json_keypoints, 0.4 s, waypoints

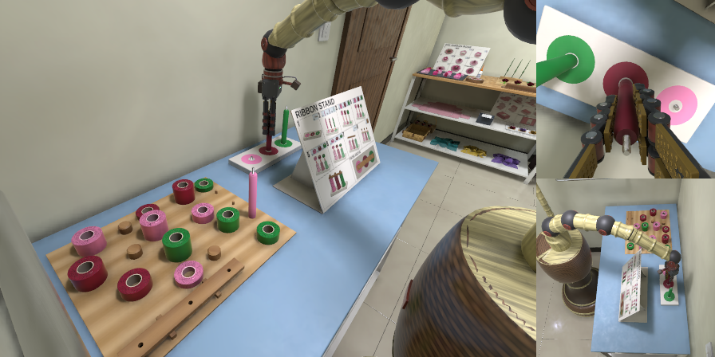R 764 -327 895, 0 0 -100, -36 93 0, 18. Base. Camera 288 417 1262, 44 -70 -55, -83 -56 5
{"arm": {"points": [763.7, -327.5, 1015.5, 770.5, -345.2, 895.4, 756.8, -309.3, 895.5]}, "base": [0.0, 0.0, 0.000]}

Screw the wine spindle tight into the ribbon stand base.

{"arm": {"points": [764.1, -326.9, 1015.5, 755.5, -338.2, 895.5, 772.6, -314.9, 895.6]}, "base": [0.1, 0.6, 0.000]}
